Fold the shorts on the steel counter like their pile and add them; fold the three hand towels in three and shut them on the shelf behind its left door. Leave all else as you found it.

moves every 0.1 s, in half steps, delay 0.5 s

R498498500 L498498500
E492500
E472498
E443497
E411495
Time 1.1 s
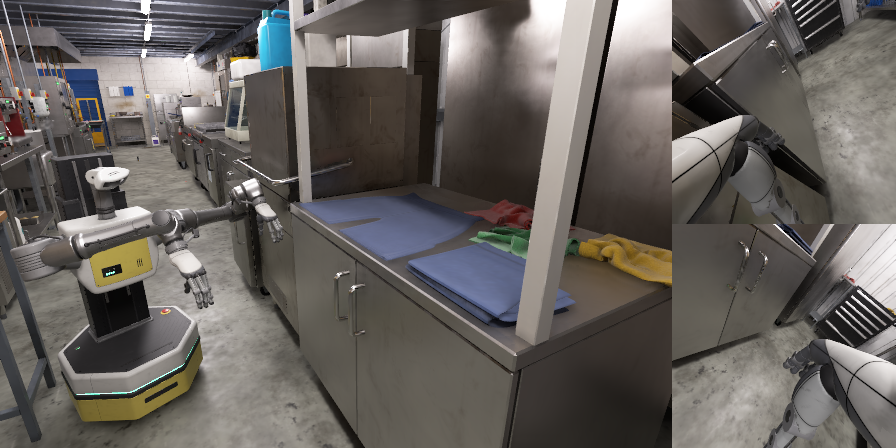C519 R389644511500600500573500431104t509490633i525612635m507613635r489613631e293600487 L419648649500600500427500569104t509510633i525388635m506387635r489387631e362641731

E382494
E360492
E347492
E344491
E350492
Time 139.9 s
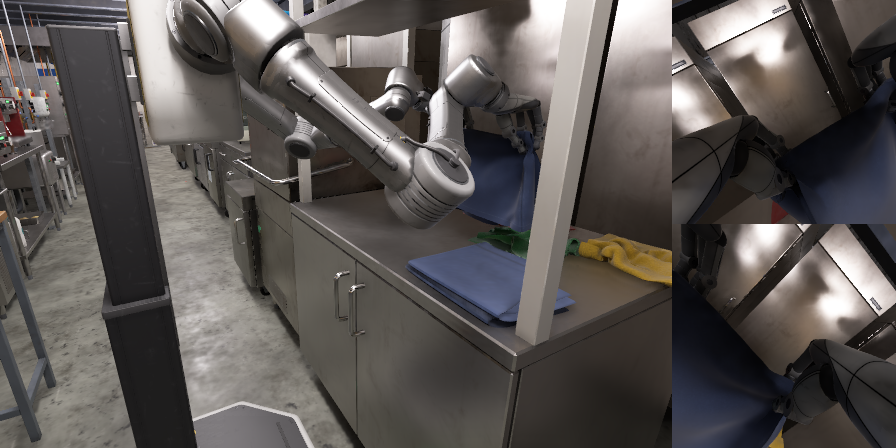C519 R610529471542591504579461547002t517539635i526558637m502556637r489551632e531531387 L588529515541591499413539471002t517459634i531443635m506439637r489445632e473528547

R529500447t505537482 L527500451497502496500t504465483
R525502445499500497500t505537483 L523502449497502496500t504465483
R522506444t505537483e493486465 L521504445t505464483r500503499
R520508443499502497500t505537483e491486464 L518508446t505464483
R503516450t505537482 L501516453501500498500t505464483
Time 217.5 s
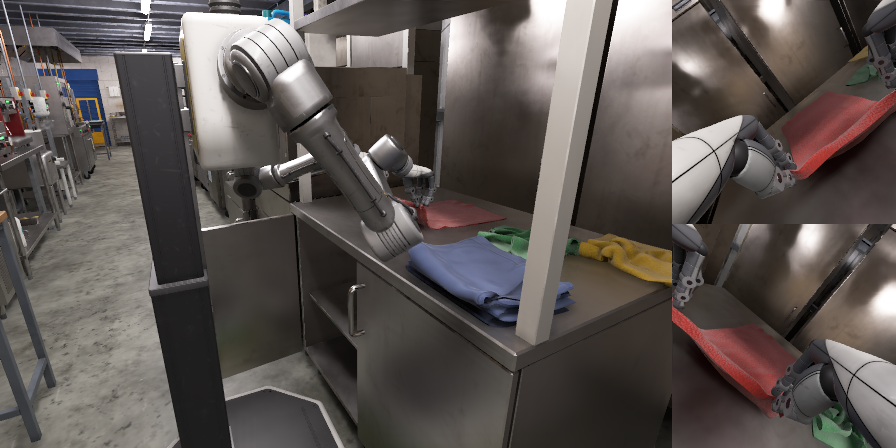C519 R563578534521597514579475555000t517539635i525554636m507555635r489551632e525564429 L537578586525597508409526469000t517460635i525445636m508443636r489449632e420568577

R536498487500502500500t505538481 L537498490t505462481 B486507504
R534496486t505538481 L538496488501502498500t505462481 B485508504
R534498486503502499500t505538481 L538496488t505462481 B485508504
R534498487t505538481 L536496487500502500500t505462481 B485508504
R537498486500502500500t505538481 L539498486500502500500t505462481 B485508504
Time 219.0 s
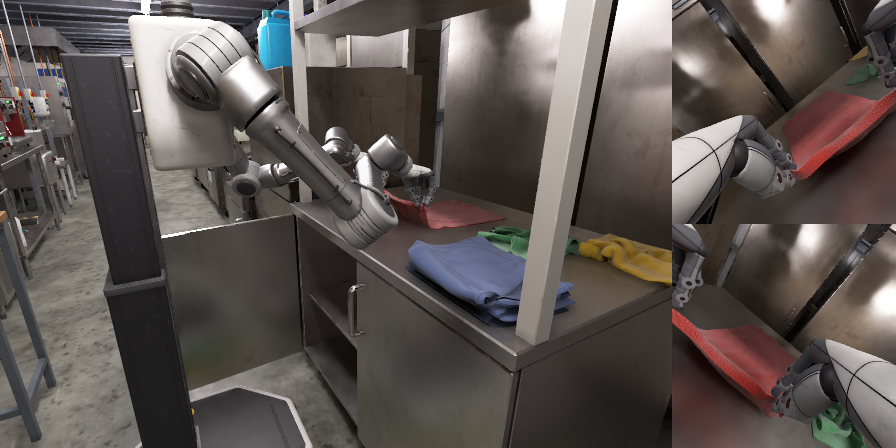C519 R563578534521597514579474555000t517539635i525554636m507555635r489551632e512557429 L537578586524597508409526469000t517460635i525445636m508443636r489449632e419566577

R525496490t505538481 L528496491t505462481 B488506503
R523496489501502498500t505538481 L527496491t505462481 B489506503
R525498490t505538481 L527496491501502498500t505462481 B490506503
R524498492t505538481 L523498494t505462481 B491505503
R520498492t505538481 L521498494t505462481 B492504502
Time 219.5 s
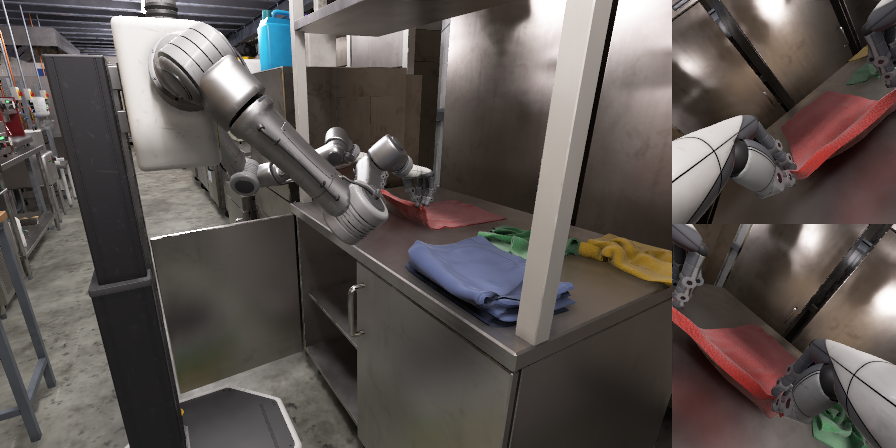C519 R563579534521597514579475555000t517539635i525554636m507555635r489551632e507554430 L537578586524597508408526469000t517460635i525445636m508443636r489449632e418564576

R517498493500502500500t505538481 L519498494t505462481 B492504502
R514498494t505538481 L517496493t505462481 B493504502
R512498495t505538481 L512496495t505462481 B494503502
R509498496t505538481 L509498496500502500500t505462481 B495502501
R509498496t505538481 L508500497t505462481 B496502501
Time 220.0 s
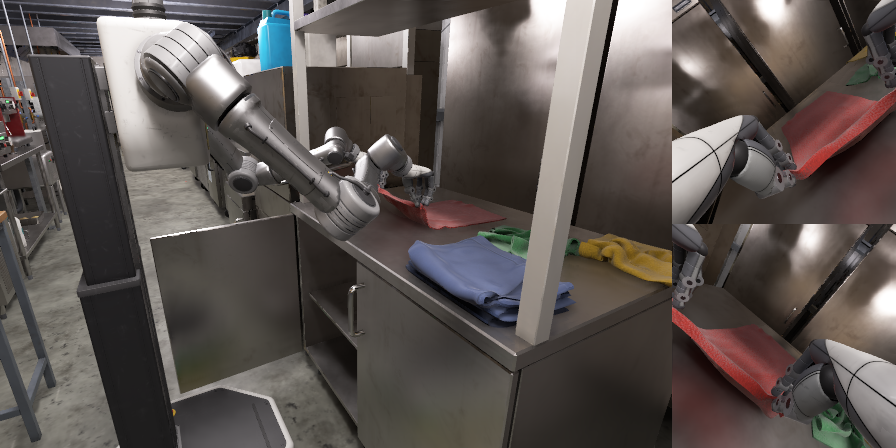C519 R563578534521597514579474555000t517539635i525554636m507555635r489551632e503552431 L537578586525597508409526469000t517460635i525445636m508443636r489449632e418562575

Rt505538481 L505498498t505462481 B497502501
R501498498t505538481 L503498499t505462481
Rt505538481 Lt505462481
Rt505538481 Lt505462481
Rt505538481 Lt505462481
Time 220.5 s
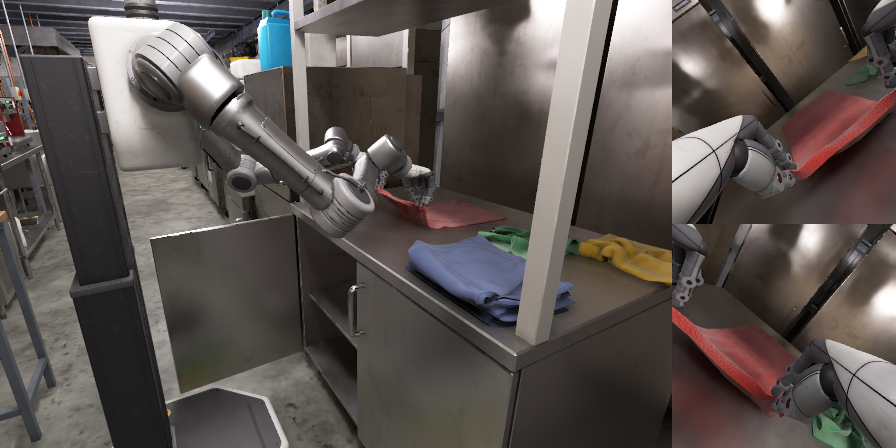C519 R563578534521597514579474555000t517539635i525554636m507555635r489551632e500551431 L537578586525597508408526469000t517460635i525445636m508443636r489449632e417561574

Rt505538481 Lt505462481
Rt505538481 L496496498t505462481
Rt505538482 Lt505462481
Rt505538482 Lt505462481
Rt505538481 Lt505462481
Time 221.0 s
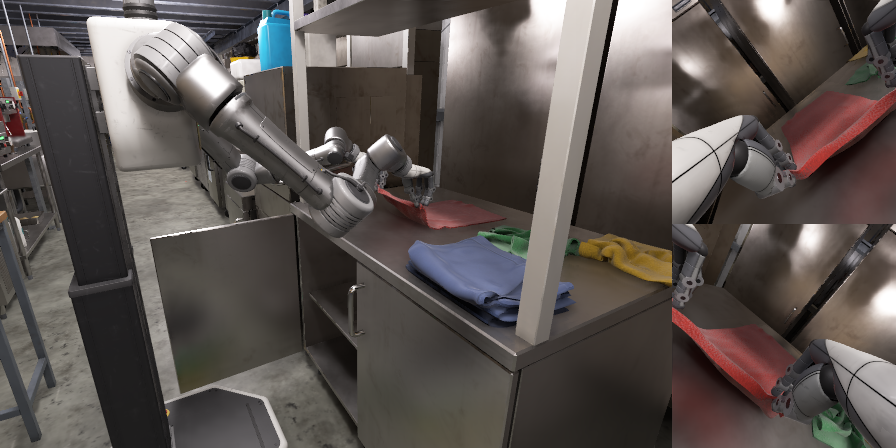C519 R563578534521597514579474555000t517539635i525554636m507555635r489551632e499551432 L537578586525597508409526469000t517460635i525445636m508443636r489449632e417561574

Rt505538481 Lt505462481
Rt505538481 Lt505462481
Rt505538481 Lt505462481
R498500499t505538482 L498500499t505462481
Rt505538482e496490504 Lt505462481e502488496
Rt505538481e493480505 Lt505462481e499478493
Rt505538481e491474504 Lt505462481e497472492
Rt505538481e490476506 Lt505462481e498472490
Rt505538482e490474506 Lt505462481e498470490
Rt505538482e490476506 L498498499t505462481e500472491
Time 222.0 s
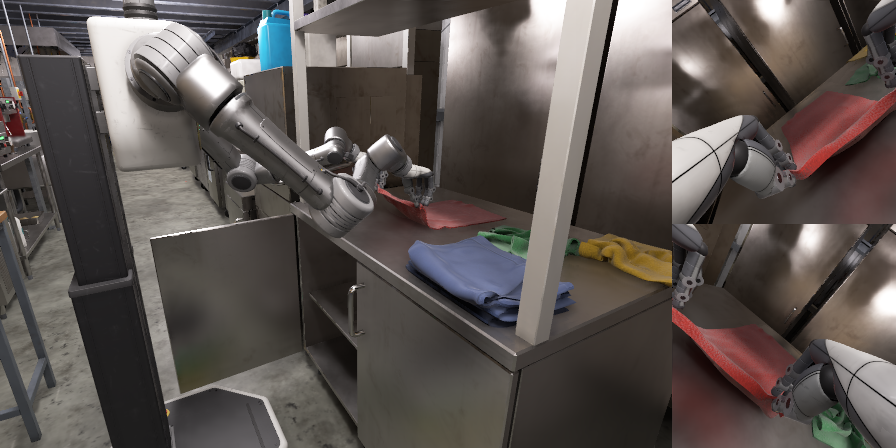C519 R563579534521597514579474555000t517539635i525554636m507555635r489551632e499551432 L537578586525597508409526469000t517460635i525445636m508443636r489449632e417561574

R498498499t505538481e492480507 Lt505462481e501476494
R496496498t505538481e495486506 L496498498t505462481e503482495
Rt505538482 Lt505462481
Rt505538482 Lt505462481
Rt505538481 Lt505462481
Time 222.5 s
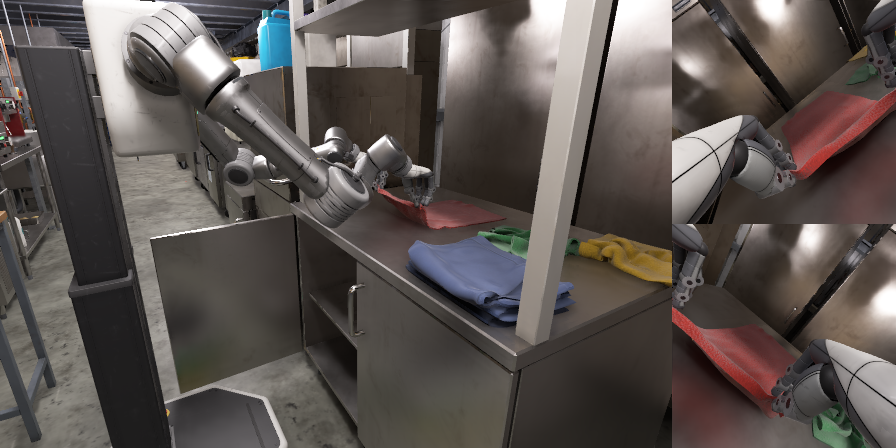C519 R563579534521597514579474555000t517539635i525554636m507555635r489551632e497545432 L537578586524597508408526469000t517460635i525445636m508443636r489449632e415554572

Rt505538481 Lt505462481
Rt505538482 L498496499t505462481
Rt505538482 L496496498t505462481
R483498489t505538481 L482498491t505462481
R464498478499502502500t505538481 L463500479499498502500t505462481
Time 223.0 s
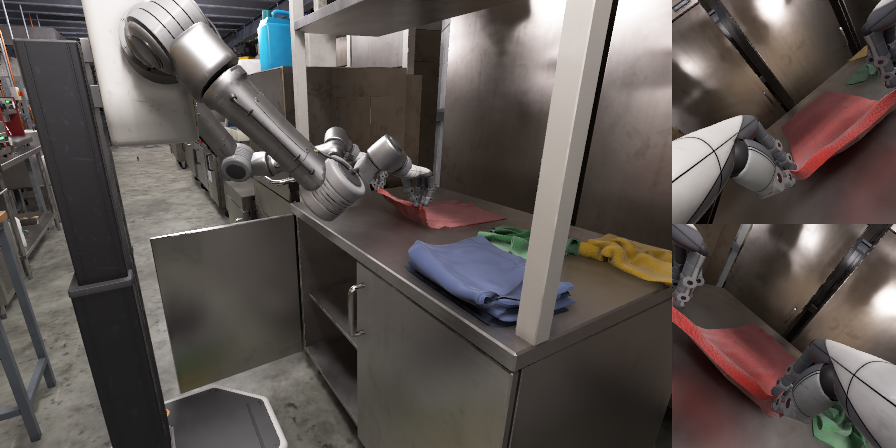C519 R563579534521597514579474555000t517539635i525554636m507555635r489551632e495542432 L537578586524597508409526469000t517460635i525445636m508443636r489449632e414551571

R454498472498504504500t505538482 L453500474498498504500t505462481
R451498473498504504500t505538482 L451500473497498505500t505462481
R451500473497504505500t505538481 L453500474497496505500t505462481
R453500474t505538481 L454502475t505462481
R455500473498502504500t505538481e488508476 L454502475500498504500t505462481
R454502472497502505500t505538481e488508476 L453500474500498504500t505462481
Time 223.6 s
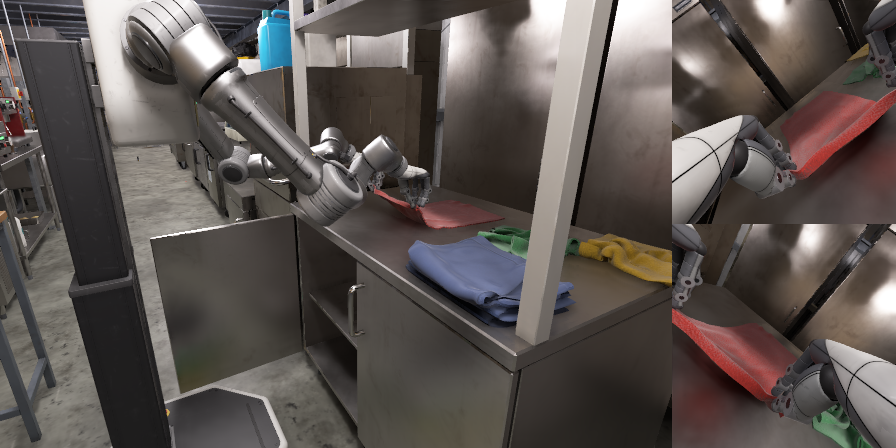C519 R558579531521597514580475555000t517539635i525554636m507555635r489551632e494544430 L532578583524597508409525468000t517460635i525445636m508443636r489449632e411553570

R451500473t505538481e487510478 L451500473498500504500t505462481
R451500473496500503500t505538481 L451502473498500504500t505462481
R453500474496500503500t505538481 L453500474497500505500t505462481
R453502474t505538481 L453500474t505462481
R452502476498500504500t505538481 L453500474500500504500t505462481
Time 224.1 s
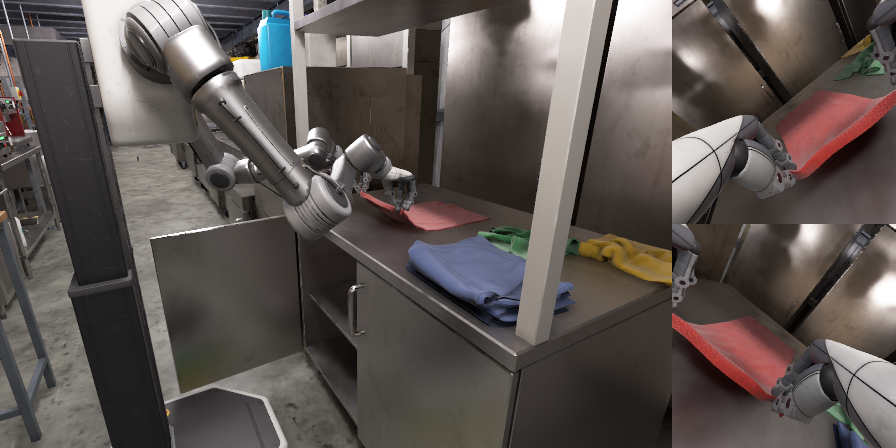C519 R546579524518598512582479553000t517539635i525554636m507555635r489551632e488548422 L519579576520598508409521466000t517460635i525445636m508443636r489449632e402558566

R452500476497500505500t505538481 L453502474500500504500t505462481
R453500474t505538481 L453500474498500504500t505462481e469506495
R453500474496500503500t505538481 L453500474498500504500t505462481
R453502474496500503500t505538481 L453500474498500504500t505462481
R454502475498500504500t505538481e484506478 L454500475498500504500t505461481
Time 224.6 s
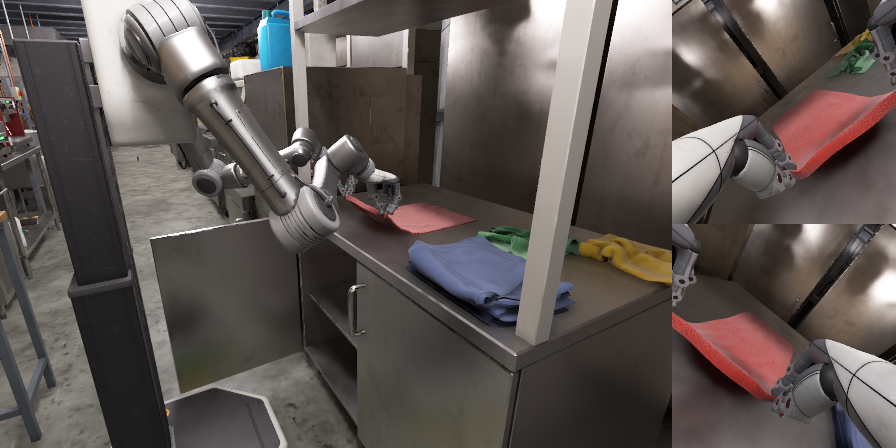C519 R533579517516598510583481553000t517539635i525554636m507555635r489551632e483552415 L506579569517598506408518465000t517460635i525445636m508443636r489449632e392562563

R469500482t505538481 L469502482t505461481
Rt505538481 L486500493t505462481
R498500499t505538481 Lt505462481
Rt505538481 L500500500499500502500t505462481
Rt505538481 Lt505461481
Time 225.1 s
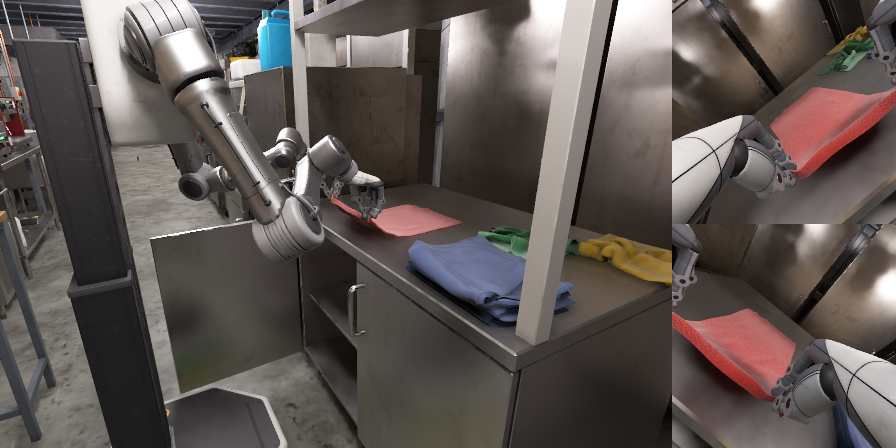C519 R520580510513599508583485553000t517539635i525554636m507555635r489551632e476555409 L494580562514599505408515465000t517460635i525445636m508443636r489449632e382564560

Rt505538481 Lt505461481
Rt505538481 Lt505462481
R496498498t505538481 L497498501t505462481
R496498500t505538481 Lt505462481
Rt505538481 Lt505461481
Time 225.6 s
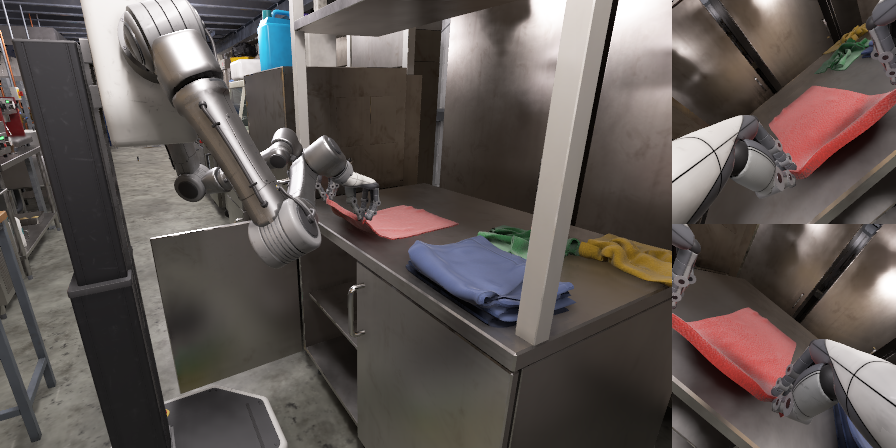C519 R517580509512599508584486553000t517539635i525554636m507555635r489551632e475556407 L491580561513599505407514465000t517460635i525445636m508443636r489449632e379565559

Rt505538481 Lt505461481
Rt505538481 Lt505462481
Rt505538481 Lt505462481
Rt505538481 Lt505462481
Rt505538481 Lt505461481
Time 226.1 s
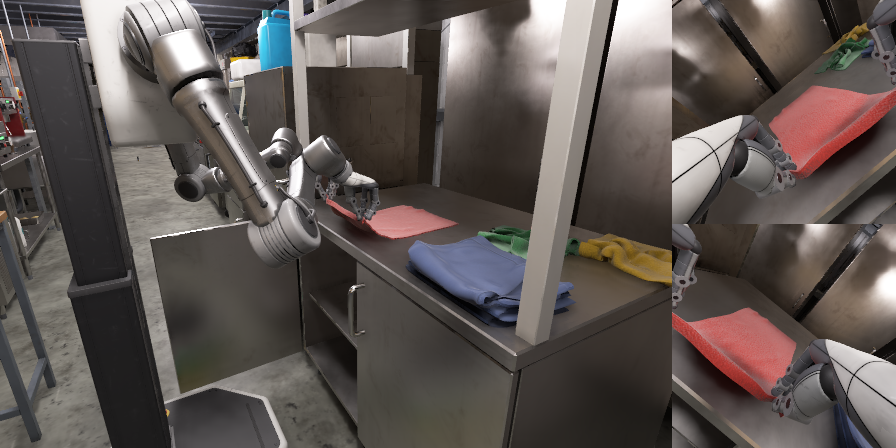C519 R517580509512599508584486553000t517539635i525554636m507555635r489551632e474556407 L491580561513599505407514465000t517460635i525445636m508443636r489449632e379565559

R493498496497500501500t505538481 L493498496t505461481
R479496489496500503500t505538481 L482496491501500503500t505462481
R466492483498500504500t505538482 L471494486499500506500t505462481
R463492479497500505500t505538481 L468492484497500505500t505462481
R462492481496498504500t505538481 L468492484497500505500t505461481
R462494481496498504500t505538481 L470492485499500506500t505461481
R462494481495500506500t505538481 L470494485498500508500t505461481
R464492482496500507500t505538481e494500495 L470494485496500507500t505462481
R464490482496500507500t505538482e496500496 L470490485496500507500t505461481
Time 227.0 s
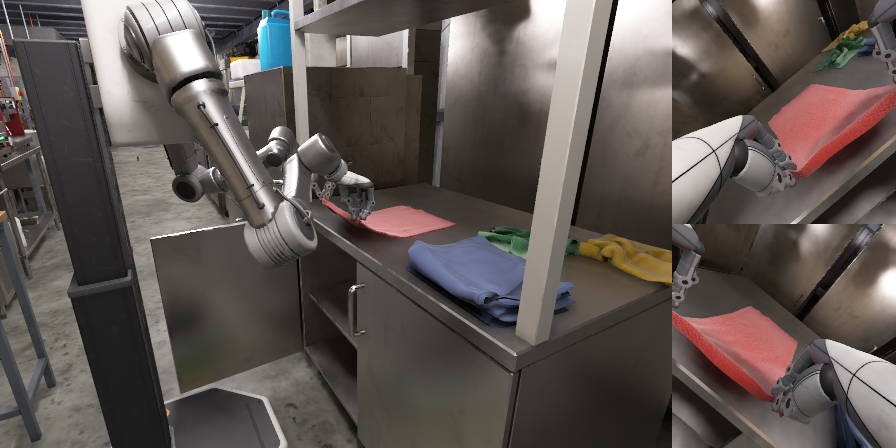C519 R512579506510599506584488553000t517539635i525554636m507555635r489551632e473557406 L487579559511599504407511465000t517460635i525445636m508443636r489449632e378565558

R464486482494500508500t505538482e497502501 L470486485497500510500t505461481
R465484485492500512500t505538481e500502509 L470482485496500512500t505461481
R465482485492500512500t505538481 L471482486495500513500t505461481
R471484486493500510500t505538481 L475484487496500512500t505461481
Rt505538481 Lt505461481
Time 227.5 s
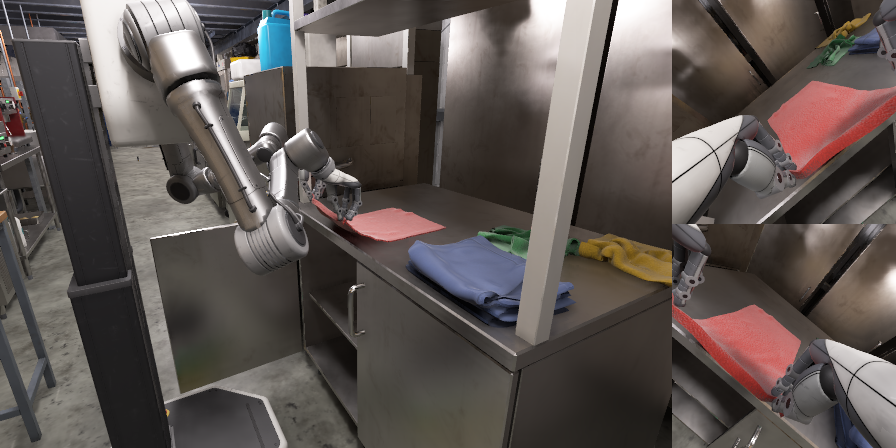C519 R502578501505600503584495554000t517539635i525554636m507555635r489551632e469558403 L479578555505600502407506465000t517460635i525445636m508443636r489449632e374566556

R495496497t505538481 Lt505461481
R498498499t505538482 L498498499499500502500t505461481
Rt505538482 Lt505461481
Rt505538481 Lt505461481
Rt505538481 Lt505461481
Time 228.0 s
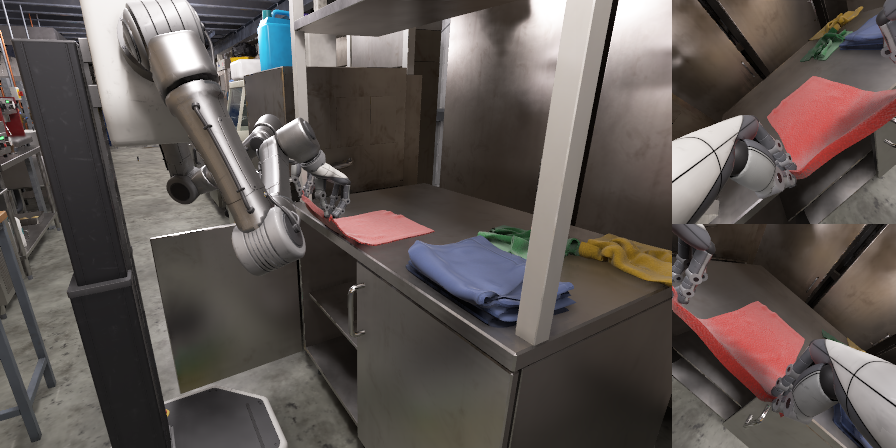C519 R494574497496600498584505554000t517539635i525554636m507555635r489551632e468558404 L471574551496600499407496465000t517460635i525445636m508443636r489449632e375566555

Rt505538481 Lt505461481
Rt505538481 Lt505461481
R500498500t505538481 Lt505461481
R511496505498500504500t505538481 L510498503498500504500t505461481
R526494511495500506500t505538481 L521496508496500507500t505461481
R535494515494500508500t505538482 L528494512496500512500t505461481
R537494516495500511500t505538482 L529492513496500512500t505461481
R535498515495500511500t505538481 L528498512495500511500t505461481
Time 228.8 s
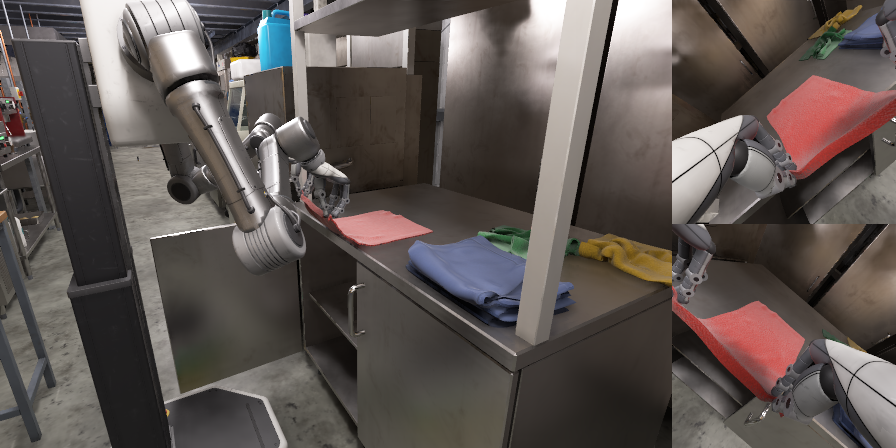C519 R494574497496600497584505554000t517539635i525554636m507555635r489551632e468558405 L471574551495600498407495465000t517460635i525445636m508443636r489449632e375566555

R533504514493500510500t505538481 L526504511495500511500t505461481
R530508515493502510500t505538481 L524508510496500512500t505461481
R532512516493502510500t505538482 L525510513496500512500t505461481
R534512517493500510500t505538482 L525512513496500512500t505461481
R532512516495500511500t505538481 L525512513496500512500t505461481
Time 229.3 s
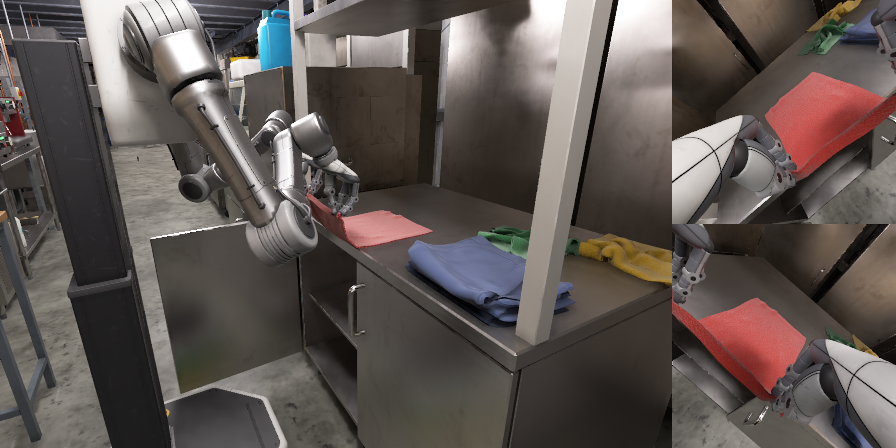C519 R501573500489599493583513554000t517539635i525554636m507555635r489551632e474557410 L477573553488599496407487465000t517460635i525445636m508443636r489449632e385565557

R533512514495500511500t505538481 L525514513496500512500t505461481
R531516514493500510500t505538481e527484522 L524516510496500512500t505461481
R527520514494500508500t505538482 L521518511495500511500t505461481
R525522513495500509500t505538482 L520522510495500509500t505461481
R525524513495500509500t505538482 L521524511497500510500t505461481e527486514
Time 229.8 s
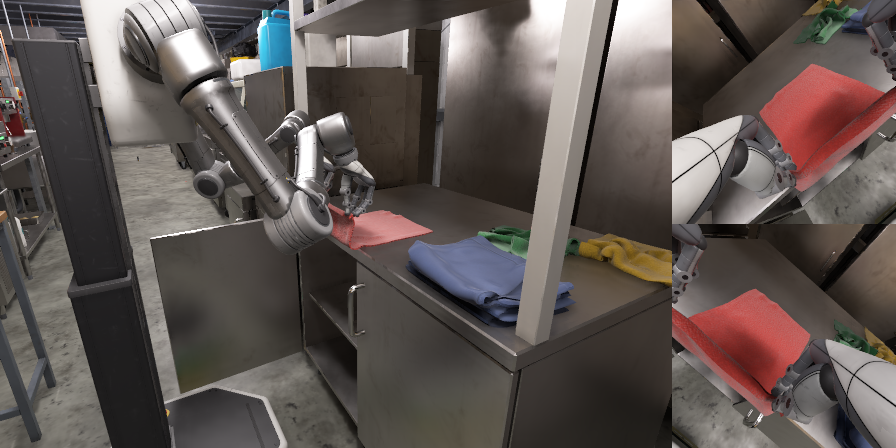C519 R510576504479597486582525552000t517539635i525554636m507555635r489551632e480554418 L483576556477597491409475466000t517460635i525445636m508443636r489449632e396562559

R525524513494500508500t505538481 L520526510497500510500t505461481e528480525
R525526513493500510500t505538481 L521526513497500510500t505461481e526476533
R525524513495500509500t505538482 L521526513495500509500t505461481e527478527
R523526512495500509500t505539482 L519526512495500511500t505461481
R520530510494500508500t505539482 L516528508495500511500t505461481
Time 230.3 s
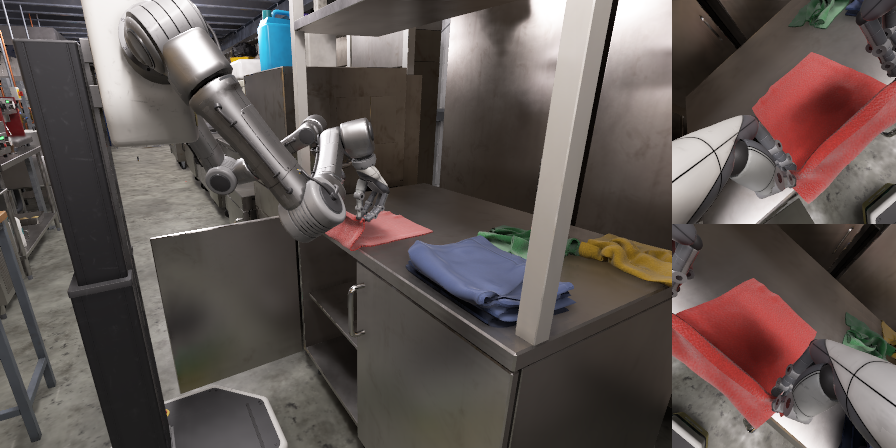C519 R518581508469593480578537550000t517539635i525554636m507555635r489551632e486550425 L490581559466593487413464468000t517460635i525445636m508443636r489449632e404559560

R518532509494500508500t505539481 L517530506497500510500t505461481
R518530509494500508500t505539481 L516530508498500508500t505461481
R511518505t505539481 L511520505497498505500t505461481
R504504500500500500500t505539481 L504506502t505461481
Rt505539481 Lt505461481
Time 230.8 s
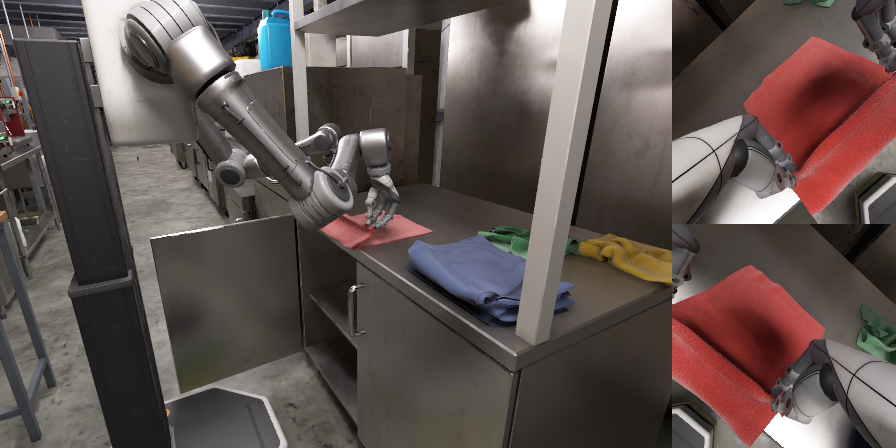C519 R524589512460588475574547548000t516538635i525554636m507555634r489551632e490547432 L496589562456588484417453469000t517461635i525445636m508443636r489449632e412554566

Rt505539481 Lt505461481
Rt505539481 Lt505461481
Rt505539481 Lt505461481
Rt505539482 Lt505461481
Rt504531486i496485493m499495497r500504500 Lt504469486i496516493m498508496r500496500
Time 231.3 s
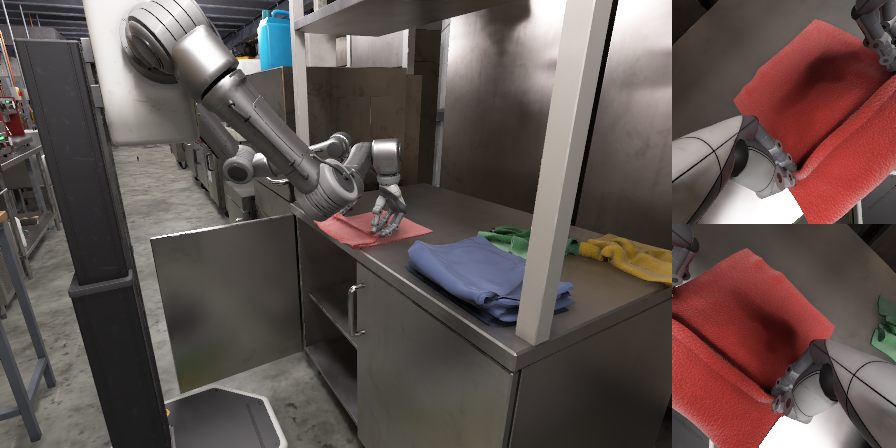C519 R528595514455584471571554545000t516538635i525554636m507555634r489551632e492544438 L499595564450584481421446470000t517461635i525445636m508444636r489449632e417552566

Rt501511495i499503500m499506500r500512501 Lt501489495i499497500m498496499r500489500
Rt499494499i499516501m500513501r500515500 Lt499507499i499486500m499488500r500485500
Rt498489500i498517501m500515501r500515500 Lt498511500i498484500m499487499r500484500
Rt498486501i498515499m500512501r500510499 Lt498514500i499483499m500488499r500489500
Rt499494500i499506499m500505500 Lt499507500i500493499m500495500r500494500
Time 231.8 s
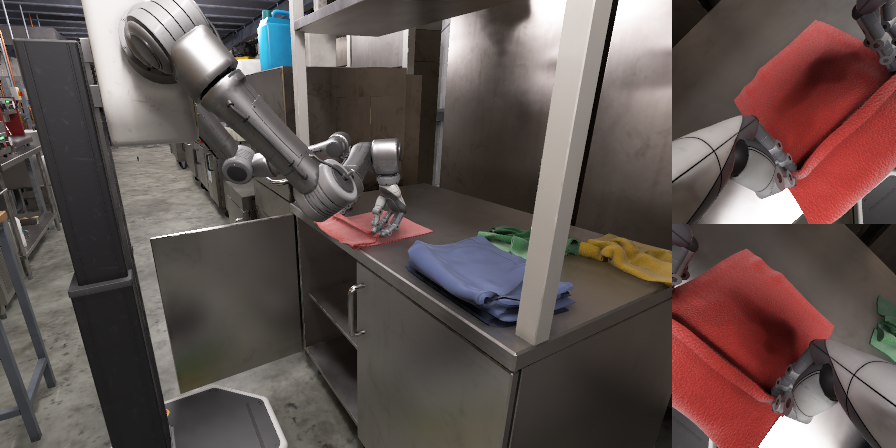C519 R528595513455585471571553546000t516538635i525554636m507555634r489551632e492544437 L499595564450585481421447470000t517461635i525445636m508444636r489449632e417552566

Lt500502500i500499499
Ri500499500m500499500r500501500 Lt500499500
Lm500501500
hold
hold
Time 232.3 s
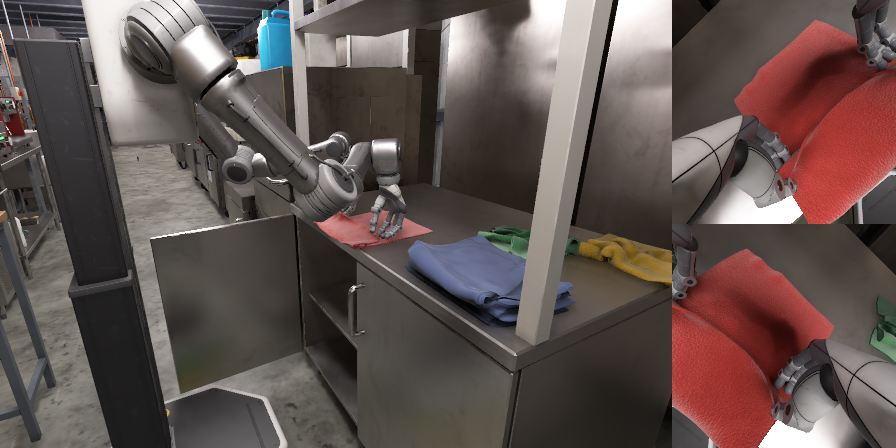C519 R528595513455585471571553546025t515530634i526571636m507572635r489570632e492544437 L499595564450585481421447470025t515470634i525428636m506429635r489430631e417552566

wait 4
R506496505 L509496505501502498500
R517494511501500498500 L520492510
R523492512504500497500 L525490513502500496500
R521490511504500497500 L525492513
R520490510502500496500 L523490512502500496500
R517492511502500496500 L520490510502500496500
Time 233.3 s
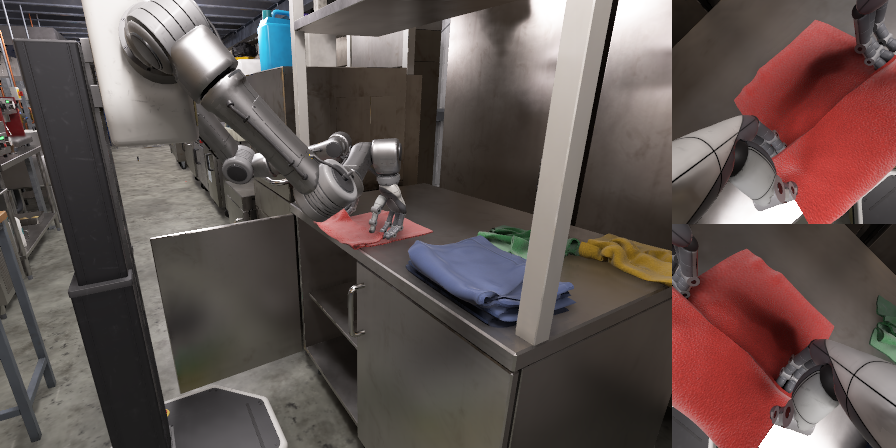C519 R528595513455585471571553546027t515529634i525572635m507572635r489573631e492544437 L499595564450585481421447470027t515471634i525427635m506428635r489428631e417552566

R510494507 L511494505
L504496502501500498500
hold
hold
R515488505507500490500t500498500i500502500m500502500r500502500 L514490507503500490500t500503500i500498500m500497500r500497500
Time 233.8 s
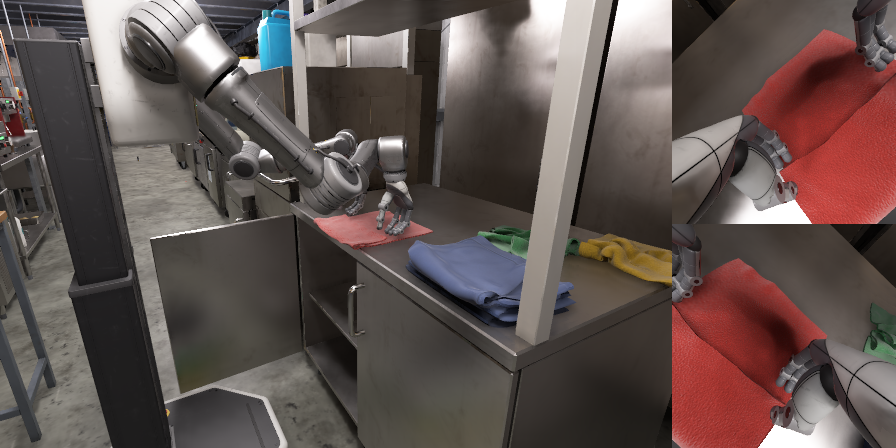C519 R535593517457586473572551547027t515529634i525572635m507572635r489573631e494542441 L506593568452586482419449470027t515471634i525427635m506428635r489427631e422548567

R533480514512502481500t499495500i500506500m500506500r500506500 L532480516507500481500t499506500i500494500m500494500r500493500
R538476517513502479500t499494500i500507500m500507500r500507500 L538476519510500476500t499506500m500494500
R537476516513500479500 L538478519510500476500m500496500
R537478516513500478500 L538478519507500477500
R538482517513500479500 L538480519507500477500
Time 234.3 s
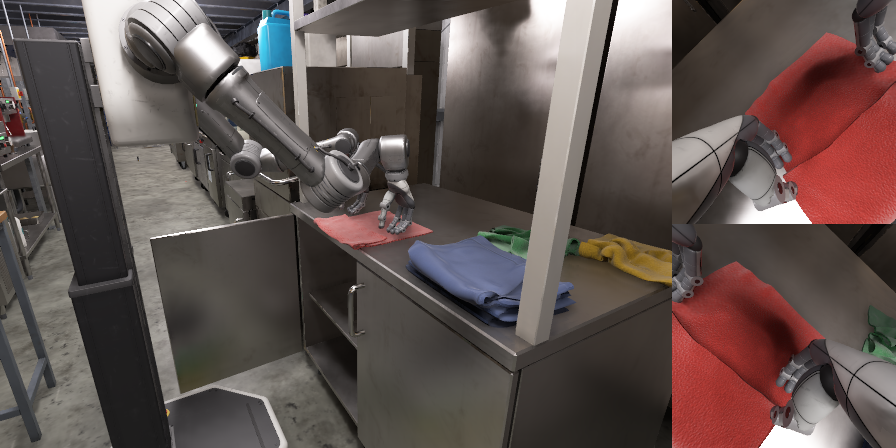C519 R536593518458587473573550547028t515529634i525572635m507572635r489573631e495541442 L508593568454587483419451470027t515471634i525427635m506428635r489427631e423548567

R540490518512500481500 L539492520508498479500
R541500521511502483500 L541502521507498481500
R540506522511502483500 L542504519507498481500
R541506521511502483500 L542504519507498481500
R539504520510502485500 L542506519507498481500
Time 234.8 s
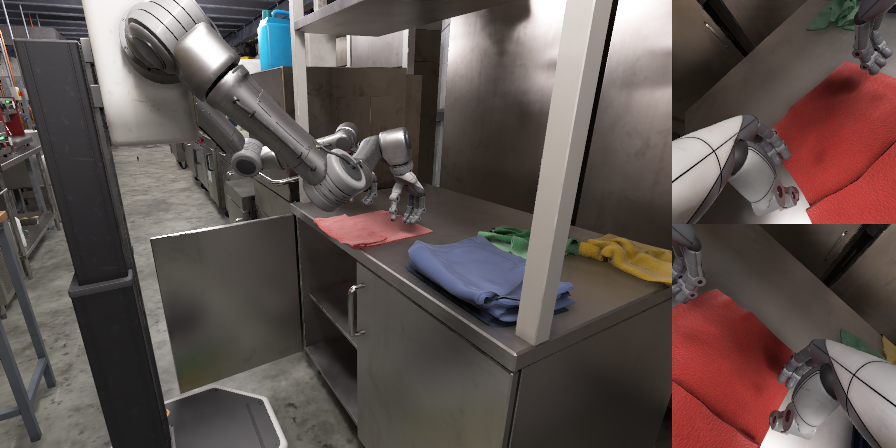C519 R547587523476596485581529551041t514523634i525579636m507580635r489580631e496540440 L520587574473596490410471467040t514477634i525421635m506421635r489421632e423547569

R536504518510500485500 L540506518506498483500
R521502513507500490500 L524502510504500488500
hold
R498498499 L496498498501500498500
L496498498
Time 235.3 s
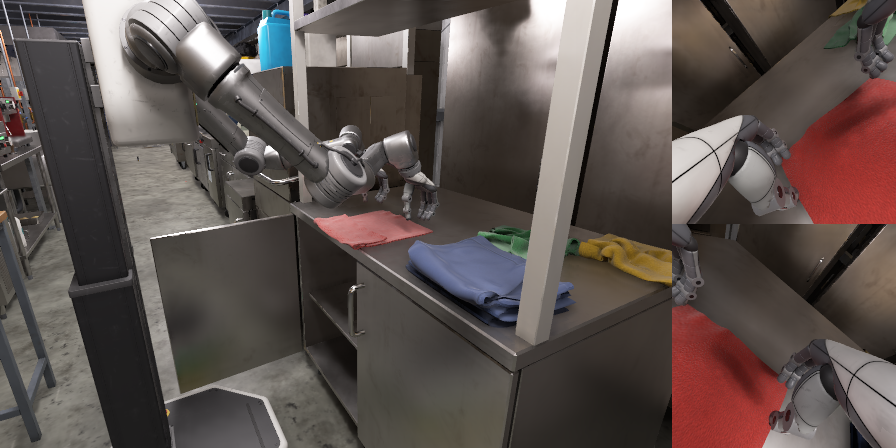C519 R560588529490599494585512552041t514523634i525580636m507580635r489580631e497539443 L532588580489599496407488464040t514477634i525421635m506421635r489421632e426545569

hold
hold
R500500500
L501498498
hold
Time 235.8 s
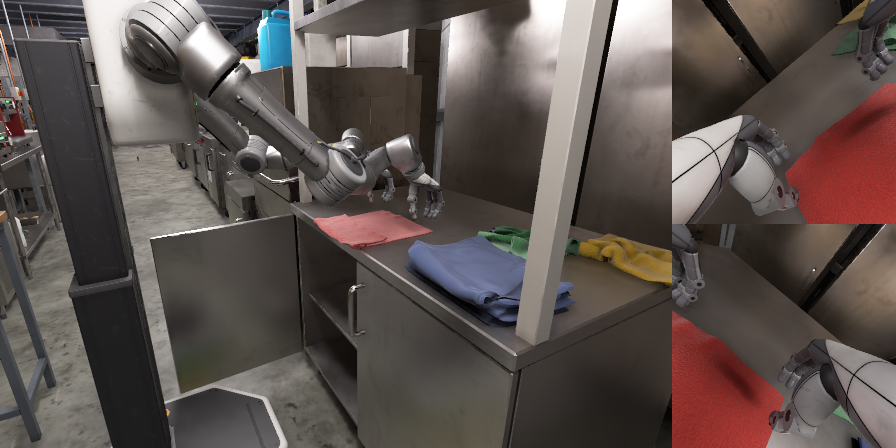C519 R564589532495600498585505552041t514523634i525580636m507580635r489580631e497538445 L537589582496600498407495464040t514477634i525421635m506421635r489421632e427544568

L498498499
hold
hold
R500510500 L500510500
R504522502 L503522504499500502500
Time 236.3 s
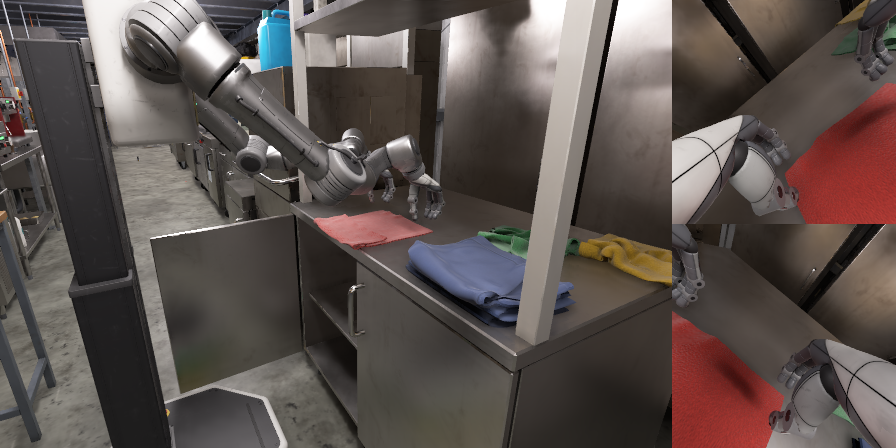C519 R565589532495600498585505552041t514523634i525580636m507580635r489580631e497538445 L538589582496600498407495464040t514477634i525421635m506421635r489421632e428544568

R505528503497500501500 L504528504
R505526503 L505528503501500503500
R503526504 L504528502
R502524501500500500500 L503524504
R500514500 L499514502500498500500
L498502499
L499496497500500500500
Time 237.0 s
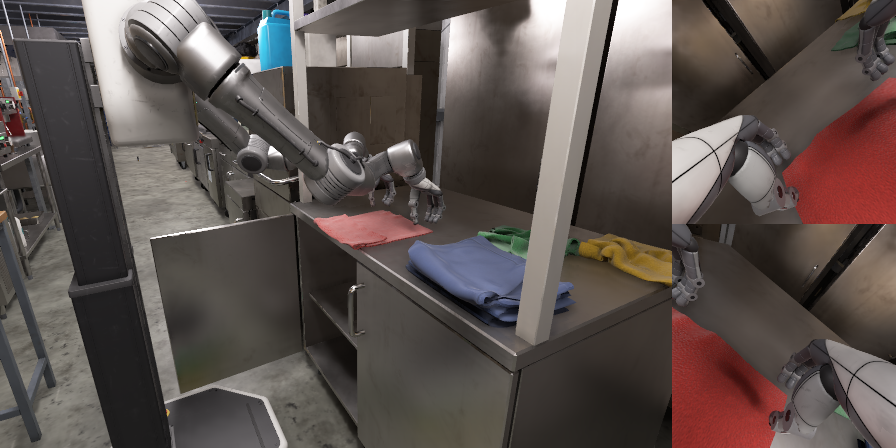C519 R566593532495600497585506552041t514523634i525580636m507580635r489580631e496538447 L538593583495600498407494464040t514477634i525421635m506421635r489421632e429543567

hold
L498498499
hold
hold
L496498500
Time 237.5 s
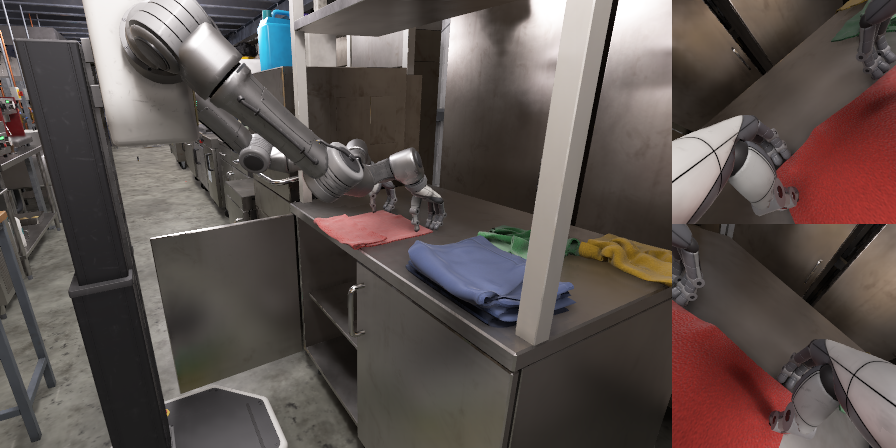C519 R567598533495600496585507552041t514523634i525580636m507580635r489580631e496538450 L539599584493600498407493463040t514477634i525421635m506421635r489421632e431543566

hold
hold
hold
hold
R498500499 L499500497
R498502499 L496502498
